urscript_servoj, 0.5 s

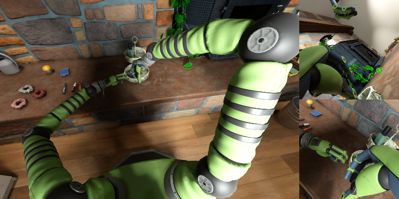R joints -17 24 4 108 -29 20 22, 617 -36 244, -6 14 -99, 94 35 -1, 49, tips 15 9 146, 23 73 144, 7 73 144. L joints 48 90 74 83 -2 30 -121, 769 66 102, 50 -68 -54, -1 62 -79, 33, tips 15 -17 147, 23 -65 144, 6 -65 143. Torso joints 76. Camera 47 -12 762, 61 -10 -79, -17 -99 0
servoj([-0.2931, 0.4224, 0.0651, 1.8779, -0.5124, 0.3546, 0.3826]) # right
rq_move(150) # right
set_thumb([0.015, 0.009, 0.146]) # right
set_index([0.023, 0.073, 0.144]) # right
set_middle([0.007, 0.073, 0.144]) # right
servoj([0.8436, 1.5744, 1.2861, 1.4530, -0.0266, 0.5151, -2.1167]) # left
rq_move(185) # left
set_thumb([0.015, -0.017, 0.147]) # left
set_index([0.023, -0.065, 0.144]) # left
set_middle([0.006, -0.065, 0.143]) # left
set_torso([0.076])

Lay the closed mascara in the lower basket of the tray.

servoj([0.0146, 0.2653, 0.2165, 2.0046, -0.3415, 0.3521, 0.0669]) # right
set_index([0.023, 0.073, 0.143]) # right
rq_move(184) # left
set_index([0.023, -0.064, 0.144]) # left
set_middle([0.006, -0.065, 0.144]) # left
